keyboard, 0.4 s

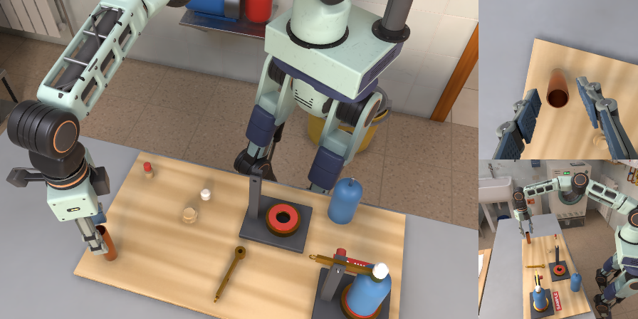R -258 713 389, 0 100 1, -23 -1 97, 52. Camera 1687, 0 79 61, 100 0 0

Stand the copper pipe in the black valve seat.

> f16
